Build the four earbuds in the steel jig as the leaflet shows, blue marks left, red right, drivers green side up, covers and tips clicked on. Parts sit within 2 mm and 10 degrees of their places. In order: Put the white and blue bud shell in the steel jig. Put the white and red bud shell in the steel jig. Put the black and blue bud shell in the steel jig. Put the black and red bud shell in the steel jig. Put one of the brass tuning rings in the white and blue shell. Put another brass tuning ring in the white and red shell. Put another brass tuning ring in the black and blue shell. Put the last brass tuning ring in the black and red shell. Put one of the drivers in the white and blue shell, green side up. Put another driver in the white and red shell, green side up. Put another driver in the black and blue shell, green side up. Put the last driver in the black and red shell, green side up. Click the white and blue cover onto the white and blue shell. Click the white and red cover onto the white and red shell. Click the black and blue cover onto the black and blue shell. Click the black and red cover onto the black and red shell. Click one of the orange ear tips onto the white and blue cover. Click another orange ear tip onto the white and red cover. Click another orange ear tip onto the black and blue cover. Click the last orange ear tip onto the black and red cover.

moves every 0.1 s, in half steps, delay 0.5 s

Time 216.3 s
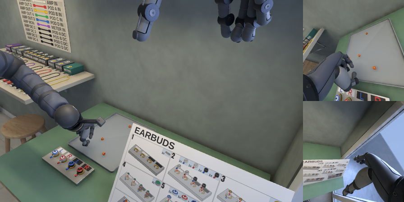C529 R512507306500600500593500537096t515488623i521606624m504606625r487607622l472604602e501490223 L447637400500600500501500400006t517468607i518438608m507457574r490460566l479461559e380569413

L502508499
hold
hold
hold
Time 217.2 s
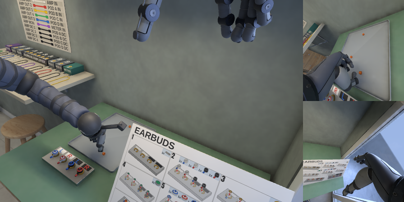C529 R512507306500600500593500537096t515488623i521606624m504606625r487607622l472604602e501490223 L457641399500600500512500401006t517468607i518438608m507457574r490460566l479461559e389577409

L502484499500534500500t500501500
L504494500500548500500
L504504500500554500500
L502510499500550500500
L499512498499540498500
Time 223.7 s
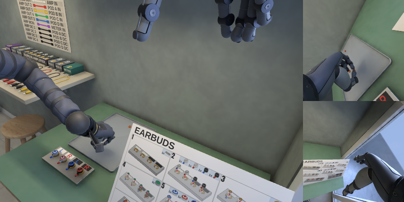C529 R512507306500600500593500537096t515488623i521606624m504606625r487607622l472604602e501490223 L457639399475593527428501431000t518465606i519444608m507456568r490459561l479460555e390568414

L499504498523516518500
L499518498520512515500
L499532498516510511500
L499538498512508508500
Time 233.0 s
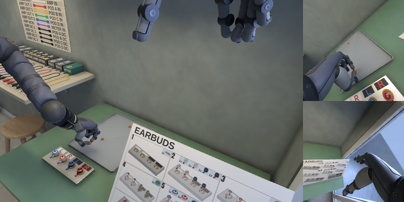C529 R512507306500600500593500537096t515488623i521606624m504606625r487607622l472604602e501490223 L443635397500600500446500416000t517465606i519444607m506456570r490459562l478460556e370552420

L427506489501452502500
L437508491501462502500
L456512494500474500500
L474516496500484500500
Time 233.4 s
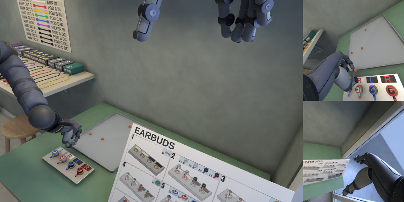C529 R512507306500600500593500537096t515488623i521606624m504606625r487607622l472604602e501490223 L426635395501600499491500400000t517465606i519444607m506456570r490459562l478460556e368556418

L488512499499492503500
L497506499
hold
L500502500500500500500
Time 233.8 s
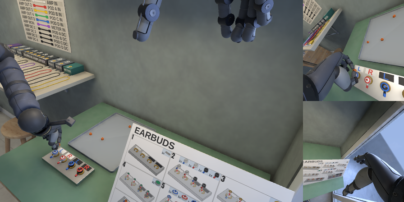C529 R512507306500600500593500537096t515488623i521606624m504606625r487607622l472604602e501490223 L412636392501600500524500403000t517465606i519444607m506456570r490459562l478460556e365556417

hold
hold
hold
hold
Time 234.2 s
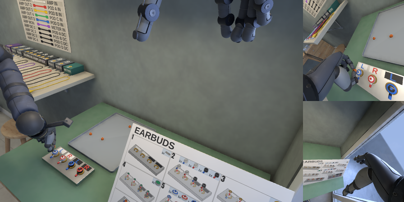C529 R512507306500600500593500537096t515488623i521606624m504606625r487607622l472604602e501490223 L410638392500600500529500404000t517465606i519444607m506456570r490459562l478460556e365557417

hold
L500506500
L502512499
L500514500e506504499
L500510500
L502506499t501497499i500501500m500500499
L499506498
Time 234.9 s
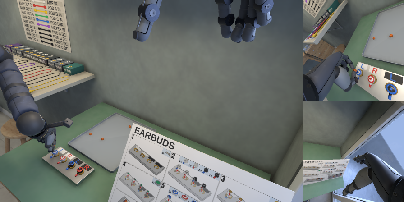C529 R512507306500600500593500537096t515488623i521606624m504606625r487607622l472604602e501490223 L410639392500600500529500404000t517465606i519444607m506456570r490459562l478460556e365557416

L500506500
L500506500
hold
hold
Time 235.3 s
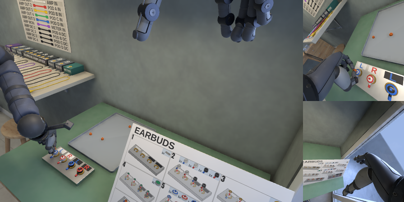C529 R512507306500600500593500537096t515488623i521606624m504606625r487607622l472604602e501490223 L410641392500600500529500404000t517465606i519444608m506456570r490459562l478460556e366558416

hold
hold
hold
Lt500496498i500505498
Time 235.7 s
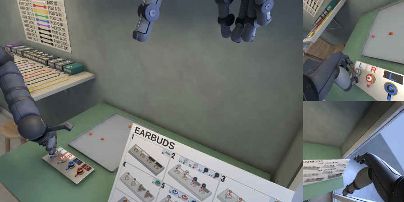C529 R512507306500600500593500537096t515488623i521606624m504606625r487607622l472604602e501490223 L410642392500600500529500404000t518465606i519443608m506456569r490459562l478460556e366559416

Lt500492496i501508496m500500499r499500498l500500499
L500504500t501489494i502511494m500500497r499500497l500499498
L500506500
L500506500m500500497r500499497l501499498
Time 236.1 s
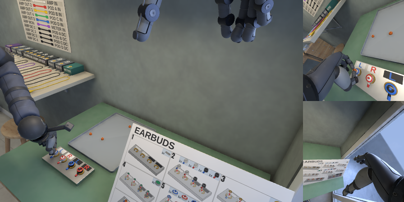C529 R512507306500600500593500537096t515488623i521606624m504606625r487607622l472604602e501490223 L410642392500600500529500404000t518465606i519443608m506456569r490459562l478460556e366559416

L500510500m500500497l500499498
L500514500m500499498r500499498
L500516500
L500516500
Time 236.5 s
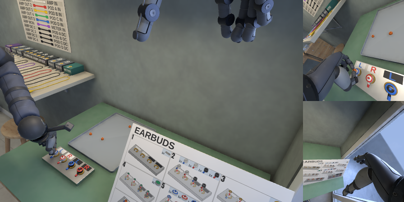C529 R512507306500600500593500537096t515488623i521606624m504606625r487607622l472604602e501490223 L410643392500600500529500404000t518465606i518443608m506456567r490459559l478459554e366559416

L500516500
hold
Lm500500499r500499499l501500499
L498502501
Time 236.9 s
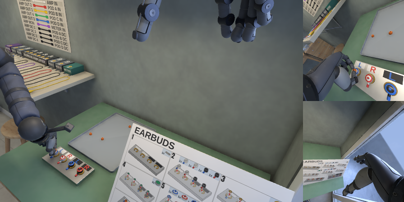C529 R512506305500600500593500537096t515488623i521606624m504606625r487607622l472604602e501490223 L410643392500600500529500404001t517465606i518443608m506455564r490458557l478458552e366559416

L498496501
L500496500
hold
hold
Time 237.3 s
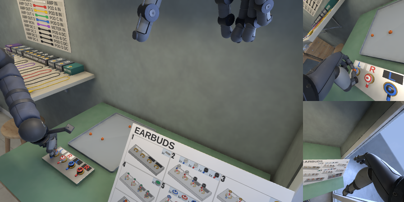C529 R512507305500600500593500537096t515488623i521606624m504606625r487607622l472604602e501490223 L410644392500600500529500404001t517465606i519443608m506455563r490458557l478458552e366560415

hold
hold
hold
Lt501491495i502509495
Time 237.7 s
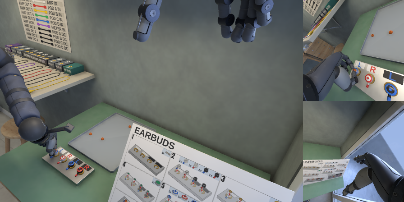C529 R512507306500600500593500537096t515488623i521606624m504606625r487607622l472604602e501490223 L410644392500600500529500404001t517465606i518443608m506455563r490457556l478458551e366559416

Lt500497499i500503499
Lt500501500i500499500
Lt500502500i499498500
Lt500504500i499496500
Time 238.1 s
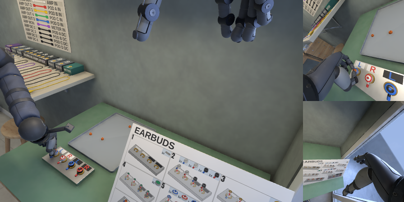C529 R512506306500600500593500537096t515488623i521606624m504606625r487607622l472604602e501490223 L410644392500600500529500404001t518465606i518444608m506455563r490457556l478458551e366559416

Li499495500m500500501r500500501l500500501
Lt500501500m500501505r500503503l500502503
Lm500501506r500502506l501503504
Lm500500506r500500504l500501504
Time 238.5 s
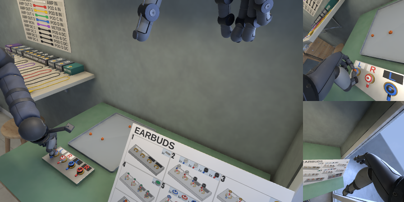C529 R512507306500600500593500537096t515488623i521606624m504606625r487607622l472604602e501490223 L410644392500600500529500404001t517465606i518444608m506455563r490457556l478458551e366559416

Lm500500506r500500503l500500503
Lm500500502r500500502l500500503
Li500500499m500500502r500500502
Lm500500502r500500502
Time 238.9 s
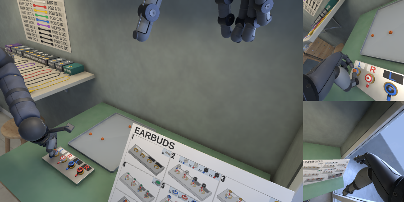C529 R512507306500600500593500537096t515488623i521606624m504606625r487607622l472604602e501490223 L410644392500600500529500404007t517469606i518438608m506456564r490458557l478459552e366559416

Lr500500502l500500501
Lm500500502r500500502l500500501
L500496500r500500502
L500484500r500501501
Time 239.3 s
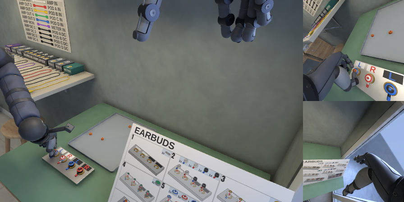C529 R512507306500600500593500537096t515488623i521606624m504606625r487607622l472604602e501490223 L410644392500600500529500404006t517468606i518438608m506456571r490459563l478460557e366559416

L503472503l501501501
L520468515500502500500
L542472530500504500500
L563486548500508500500
L577504560500510500500
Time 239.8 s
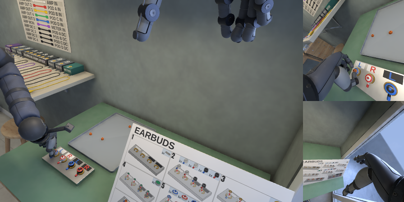C529 R512507306500600500593500537096t515488623i521606624m504606625r487607622l472604602e501490223 L410643392500600500529500404006t517468606i518438608m506456574r490459566l478460559e366559416

L585512563500510500500
L585514563499512498500e537510503
L583514564499512498500
L582514562502510499500
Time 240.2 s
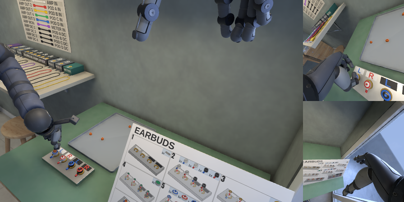C529 R512507306500600500593500537096t515488623i521606624m504606625r487607622l472604602e501490223 L418637398500600500526500403006t517468606i518438608m506456574r490460566l479461560e367556417

L572514553502508499500
L556516543502508499500
L536518528
L520516515
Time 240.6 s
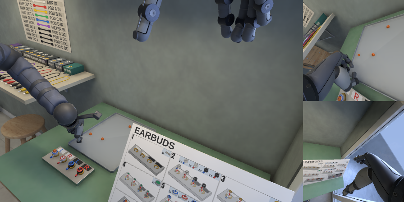C529 R512507306500600500593500537096t515488623i521606624m504606625r487607622l472604602e501490223 L436640412500600499518499402006t517468606i518438608m506456574r490460566l479461560e375558418

L509512505
L503506501
hold
hold
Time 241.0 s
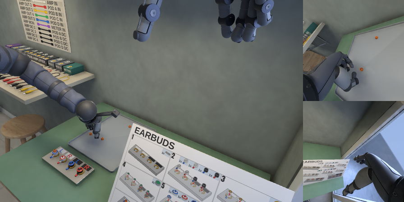C529 R513507306500600500593500537096t515488623i521606624m504606625r487607622l472604602e501490223 L449644422500600500513500401006t517468606i518438608m506456574r490460566l479461560e381563417

hold
hold
hold
L502506499
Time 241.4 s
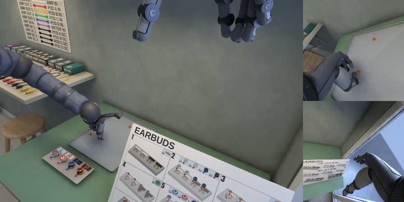C529 R512507306500600500593500537096t515488623i521606624m504606625r487607622l472604602e501490223 L450645422500600500513500401006t517468606i518438608m506456574r490460566l479461560e382564416

L503514497498502501500
L503520497
L502522499
L500518500
L500512500
L500506500
L500504500
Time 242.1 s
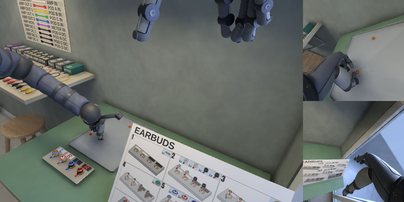C529 R512507306500600500593500537096t515488623i521606624m504606625r487607622l472604602e501490223 L450647422500600500512500401006t517468606i518438608m506456574r490460566l479461560e383565416

hold
hold
hold
Lt500495500i500505500
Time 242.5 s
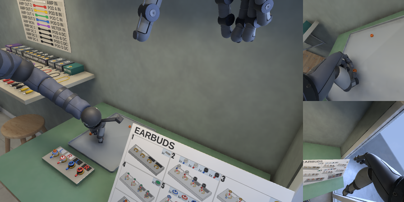C529 R512507306500600500593500537096t515488623i521606624m504606625r487607622l472604602e501490223 L451651422500600500512500401006t517468606i518438608m506456574r490460566l479461560e384567415

hold
hold
Li501505500
Lt500502499i500502499
Lm500500498r500499498l500499498
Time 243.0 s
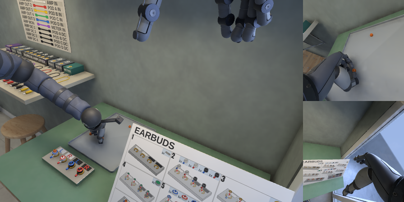C529 R512507306500600500593500537096t515488623i521606624m504606625r487607622l472604602e501490223 L451651422500600500512500401005t517467606i518438608m506456574r490460566l479461560e384567415

Lt500499499i500502499m500500497r500500497l500500498
Lm500500497r500500497l500500497
Lm500500497r500499498l500499498
Li500502499r500499498
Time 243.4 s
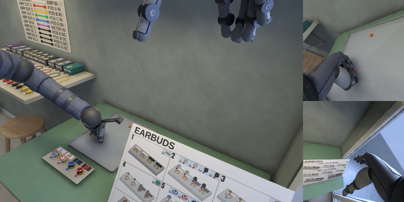C529 R512507306500600500593500537096t515488623i521606624m504606625r487607622l472604602e501490223 L451651422500600500512500401000t517464607i518442608m507456574r490460566l479461560e384567415

Ll500499499
hold
hold
L499486498
